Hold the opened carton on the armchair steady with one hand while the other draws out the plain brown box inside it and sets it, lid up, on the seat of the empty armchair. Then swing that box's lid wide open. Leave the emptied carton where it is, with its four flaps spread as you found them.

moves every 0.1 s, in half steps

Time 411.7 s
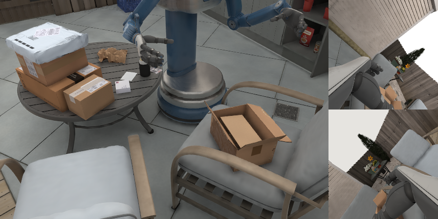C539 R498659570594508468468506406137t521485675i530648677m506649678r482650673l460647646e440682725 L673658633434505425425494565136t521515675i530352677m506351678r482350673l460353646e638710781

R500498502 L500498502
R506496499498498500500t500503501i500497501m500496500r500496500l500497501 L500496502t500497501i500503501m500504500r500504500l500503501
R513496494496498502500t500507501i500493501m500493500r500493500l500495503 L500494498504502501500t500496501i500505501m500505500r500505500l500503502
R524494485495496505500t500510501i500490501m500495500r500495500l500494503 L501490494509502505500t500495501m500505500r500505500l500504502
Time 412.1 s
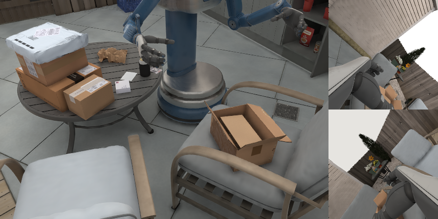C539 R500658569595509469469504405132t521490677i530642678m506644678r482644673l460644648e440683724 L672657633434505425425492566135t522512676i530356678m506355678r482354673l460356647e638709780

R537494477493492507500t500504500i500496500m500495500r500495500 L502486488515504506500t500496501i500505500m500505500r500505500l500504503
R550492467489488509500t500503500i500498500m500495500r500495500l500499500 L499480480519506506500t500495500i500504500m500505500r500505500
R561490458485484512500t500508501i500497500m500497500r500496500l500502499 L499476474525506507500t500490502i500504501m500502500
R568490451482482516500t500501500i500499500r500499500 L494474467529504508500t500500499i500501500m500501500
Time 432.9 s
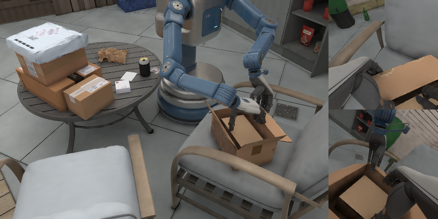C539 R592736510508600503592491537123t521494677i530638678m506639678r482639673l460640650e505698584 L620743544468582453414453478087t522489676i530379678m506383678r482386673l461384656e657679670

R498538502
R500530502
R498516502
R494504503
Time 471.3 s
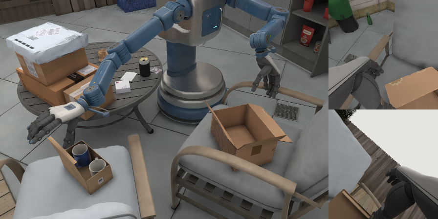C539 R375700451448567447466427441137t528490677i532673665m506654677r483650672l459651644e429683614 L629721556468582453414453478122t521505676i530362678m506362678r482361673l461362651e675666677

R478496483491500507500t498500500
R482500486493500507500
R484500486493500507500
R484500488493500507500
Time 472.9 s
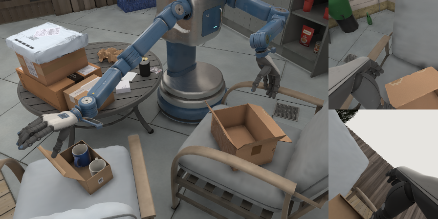C539 R366702443443558442472419448137t526489677i532673665m506654677r483650672l459651644e446684600 L629721556468582453414453478122t521505676i530362678m506362678r482361673l461362651e675666677

hold
R501490508t495495498i498476512m499495501r499500500l501496502
R501486508l501497502
R501478508
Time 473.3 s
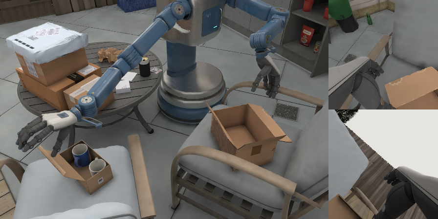C539 R366701443443558442472419448137t522485675i530651676m506650678r482650672l460648645e446683600 L629721556468582453414453478122t521505676i530362678m506362678r482361673l461362651e675666677

R503470508
R506456513502500498500
R508448519503500496500
R513446523505500495500
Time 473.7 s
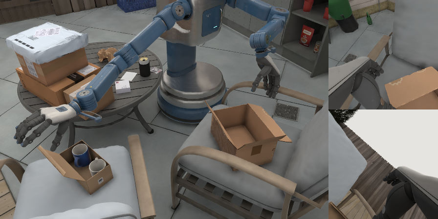C539 R367693445444560443471421446137t522485675i530647677m506649678r482650672l460648646e441682603 L629721556468582453414453478122t521505676i530362678m506362678r482361673l461362651e675666677

R519454524507500493500e472492522
R521458526509500491500e480500521
R524458531511500489500e480502519
R531454538514500486500e482504518
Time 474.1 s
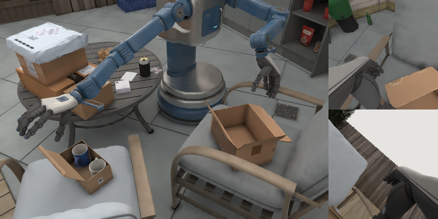C539 R373685449448567447465427441137t522485675i530647677m505649678r482650672l460648646e434681609 L629721556468582453414453478122t521505676i530362678m506362678r482361673l461362651e675666677

R538452544518500484500e488504514
R540454547520498479500e489496507
R542460545522498479500e492484501
R537468540520500481500e496478499
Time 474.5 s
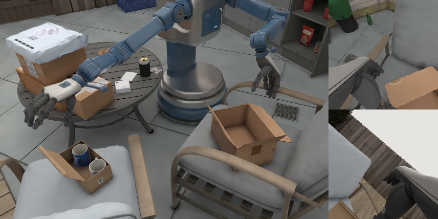C539 R380678457457578455458439433137t522484675i530647677m505649678r482650672l460648646e431681612 L629721556468582453414453478122t521505676i530362678m506362678r482361673l461362651e675666677

R528476529514500486500
R514486516
R503494508504500498500
hold
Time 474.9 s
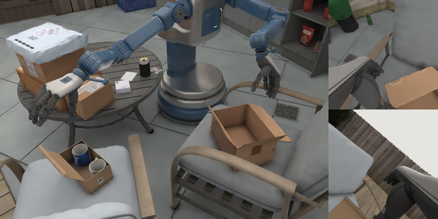C539 R384676461462584461454446429137t522484675i530647677m505649678r482650672l460648646e431679612 L629721556468582453414453478122t521505676i530362678m506362678r482361673l461362651e675666677

hold
hold
hold
R501496506
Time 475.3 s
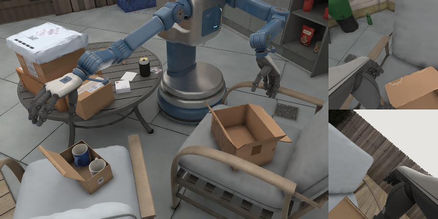C539 R384676461462584461454446429137t522484675i530647677m505649678r482650672l460648646e431679612 L629721556468582453414453478122t521505676i530362678m506362678r482361673l461362651e675666677

hold
hold
hold
hold
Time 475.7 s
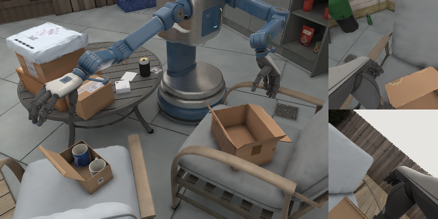C539 R384676461462584461454446429137t522484675i530647677m505649678r482650672l460648646e431679612 L629721556468582453414453478122t521505676i530362678m506362678r482361673l461362651e675666677

hold
hold
hold
hold
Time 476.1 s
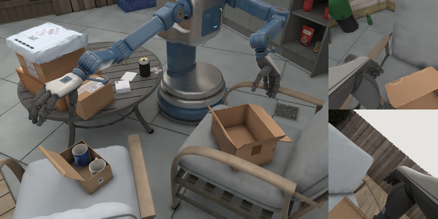C539 R384676461462584461454446429137t522484675i530647677m505649678r482650672l460648646e431679612 L629721556468582453414453478122t521505676i530362678m506362678r482361673l461362651e675666677

hold
hold
hold
hold
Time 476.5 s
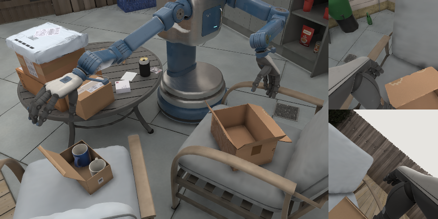C539 R384676461462584461454446429137t522484675i530647677m505649678r482650672l460648646e431679612 L629721556468582453414453478122t521505676i530362678m506362678r482361673l461362651e675666677

hold
hold
hold
hold
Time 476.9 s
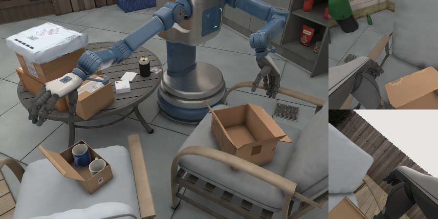C539 R384676461462584461454446429137t522484675i530647677m505649678r482650672l460648646e431679612 L629721556468582453414453478122t521505676i530362678m506362678r482361673l461362651e675666677

hold
hold
hold
hold
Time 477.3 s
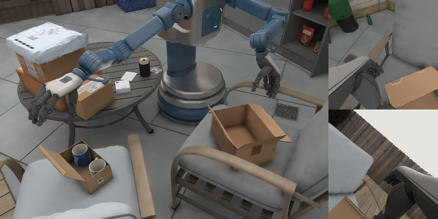C539 R384676461462584461454446429137t522484675i530647677m505649678r482650672l460648646e431679612 L629721556468582453414453478122t521505676i530362678m506362678r482361673l461362651e675666677

hold
hold
hold
hold
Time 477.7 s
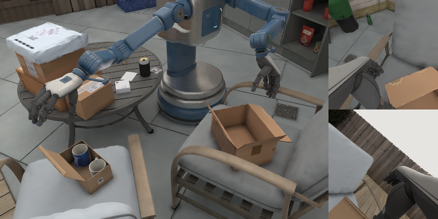C539 R384676461462584461454446429137t522484675i530647677m505649678r482650672l460648646e431679612 L629721556468582453414453478122t521505676i530362678m506362678r482361673l461362651e675666677

hold
hold
hold
hold
